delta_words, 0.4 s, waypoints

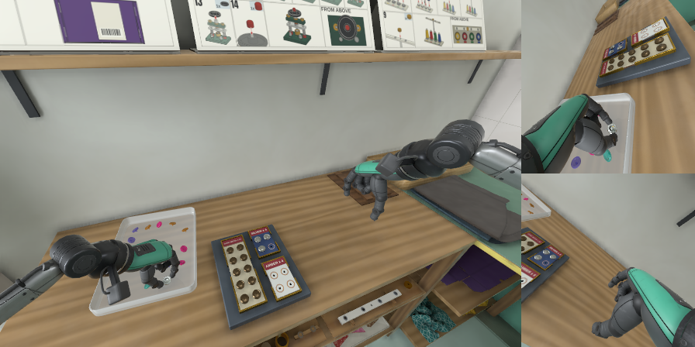R 241 320 372, 1 100 0, -36 0 93, 49, tips 15 3 125, 15 91 125, 6 43 74, -10 40 66, -22 39 60. L -230 502 288, 0 100 0, -63 0 -78, 8, tips 15 -30 124, 16 -62 125, 6 -44 72, -10 -40 64, -21 -39 58. Base. Head -6 26. Camera 521, 1 54 84, 100 -1 0

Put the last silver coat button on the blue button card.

R right 0 open 1t500500500i500500500m500500499r500500499l500500500 L right 5 up 24 away 2 ccw 1 close 3t501497500i500501499m500500500r500500500l500500500 B500500500
